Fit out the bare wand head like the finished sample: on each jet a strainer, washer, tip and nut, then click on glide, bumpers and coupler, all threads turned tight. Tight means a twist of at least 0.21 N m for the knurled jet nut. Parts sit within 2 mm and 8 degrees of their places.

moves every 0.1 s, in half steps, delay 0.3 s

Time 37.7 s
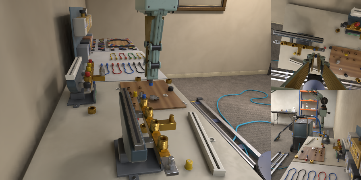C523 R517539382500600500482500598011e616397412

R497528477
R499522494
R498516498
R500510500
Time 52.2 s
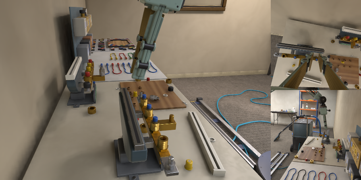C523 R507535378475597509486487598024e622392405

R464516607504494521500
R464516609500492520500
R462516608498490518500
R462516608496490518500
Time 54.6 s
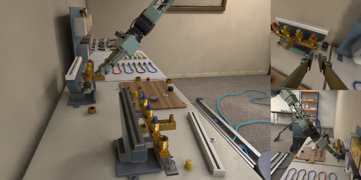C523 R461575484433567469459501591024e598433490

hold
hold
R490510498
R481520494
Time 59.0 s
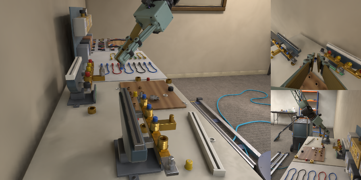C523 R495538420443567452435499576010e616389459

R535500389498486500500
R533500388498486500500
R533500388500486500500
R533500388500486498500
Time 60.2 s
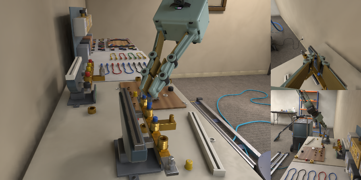C523 R515539350459567439417500556010e620388421

R509528469
R502522490
R500514500
R500510502498498500500
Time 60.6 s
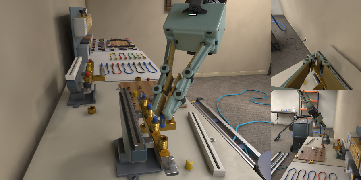C523 R520543334461568438415499553010e621391410

hold
R500504500
hold
hold
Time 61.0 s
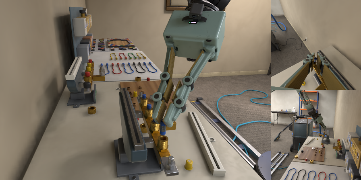C523 R520546333461567437415500552010e619394409

hold
hold
hold
R502502500
R503504503
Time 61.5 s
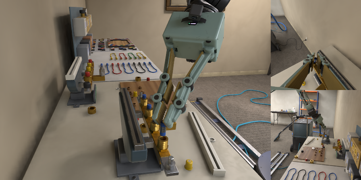C523 R520546333461567436415500552010e619394409

R503506503
R502506502
R502506502
R500508502
R500510500
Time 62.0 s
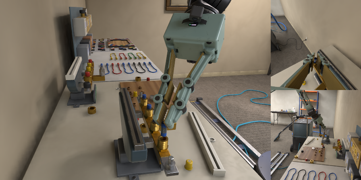C523 R521547334461567436415500552010e619394409

R500512500
R500514500
R500522500
R500530500
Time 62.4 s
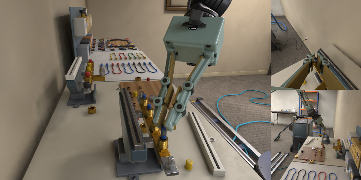C523 R521548334461567436415500552010e618395409

R502534502
R502530502502500498507
hold
hold
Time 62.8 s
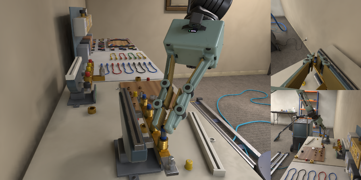C523 R521550333461566436415500552011e617397409

hold
hold
hold
hold
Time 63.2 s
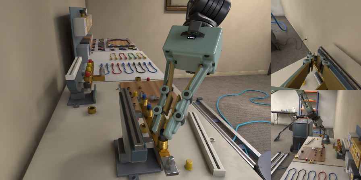C523 R521553334461566436414500552011e616399409

R500500502500500498513
hold
hold
hold
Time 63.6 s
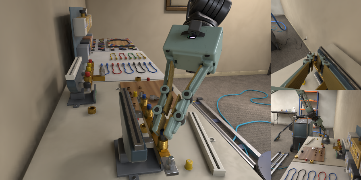C523 R521553334461567436414500552011e616399408

hold
hold
hold
hold
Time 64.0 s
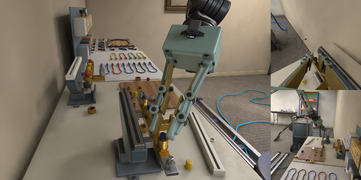C523 R521553334462567436415501552024e616399409

hold
R503478507502502502509
R503454515503506503500
R506432536507512504500
R510434557512516503500
R515458583516520500500
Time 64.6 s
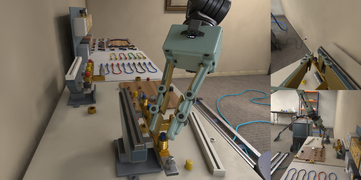C523 R521552334461567437415500552024e617398409

R516488602519524496500
R517518610522526493500
R519528611525526489500
R519532611527526488500
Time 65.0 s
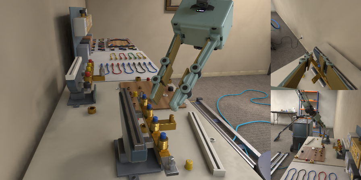C523 R523539346453570446421494561033e626383412

R519536609526526485500
R521538609524528483500
R519536609520528482500
R517532600520526482500
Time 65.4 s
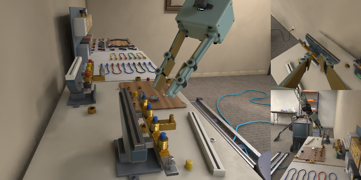C523 R526544368450579466432489573033e630377416

R514528593523524480500
R513530589522524476500
R514532595516524473500
R516534604510526474500
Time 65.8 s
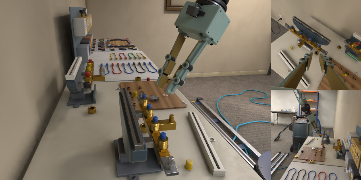C523 R531551391455588485445486582033e629377420

R519534609506528475500
R519534611504528474500
R519534609500526473500
R517536608498526473500
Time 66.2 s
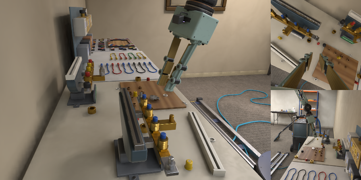C523 R534558410469595500457486589033e626380425

R518536606495524476500
R515538598494522480500
R515534581495518485500
R512528558496512489500
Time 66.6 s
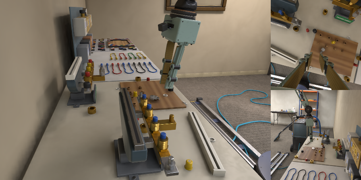C523 R538564433488599503472493596033e619386438

R505522532
R503518515
R501512504
R500508502
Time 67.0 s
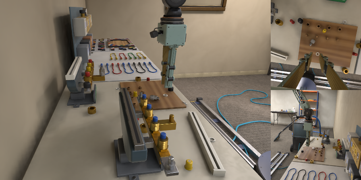C523 R541571450500600499485501599033e613393451

hold
hold
R500518500
R500536498
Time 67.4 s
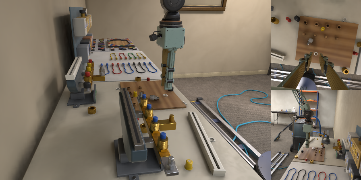C523 R542574452501600499485501599033e612395452

R498546500
R500540500
R500528500
R500518500
